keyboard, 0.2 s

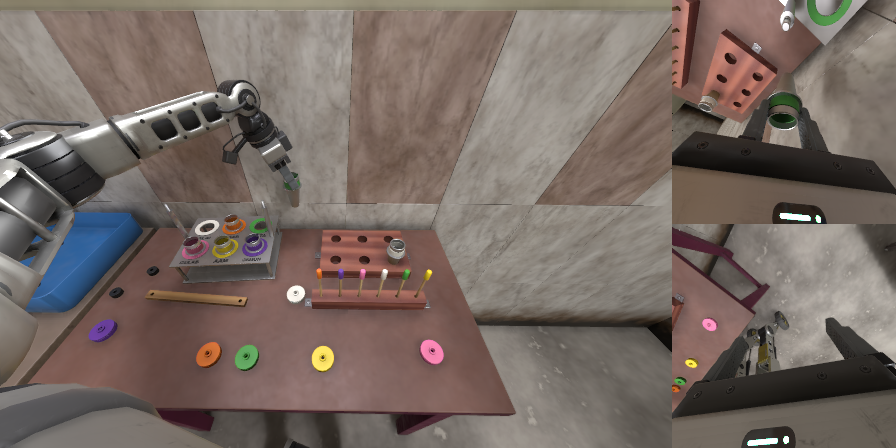R 449 289 26, 0 100 0, 81 0 -59, 110. L -119 310 504, 31 94 16, -44 0 90, 39. Base. Camera 1342, 0 68 73, 100 0 0

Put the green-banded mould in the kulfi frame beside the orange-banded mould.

L> a46 f10 s2 e1 x11
